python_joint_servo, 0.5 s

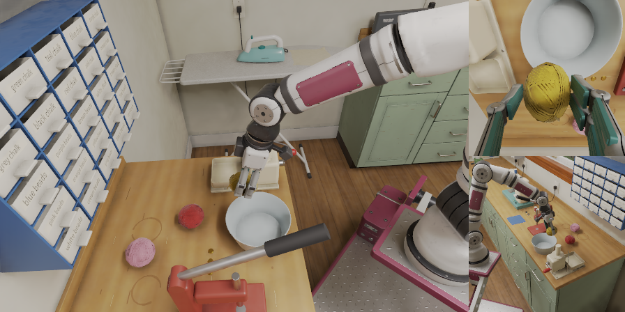R joints 38 16 -28 111 14 41 -24, 516 -445 183, 13 -22 -97, 77 63 -4, 62. Torso joints 399. Camera 856 -100 724, -49 -54 -68, -69 72 -7
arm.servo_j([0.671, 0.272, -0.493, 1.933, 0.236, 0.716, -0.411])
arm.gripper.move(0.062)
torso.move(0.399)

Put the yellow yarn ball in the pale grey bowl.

arm.servo_j([0.571, 0.180, -0.492, 2.153, 0.190, 0.514, -0.294])
arm.gripper.move(0.060)
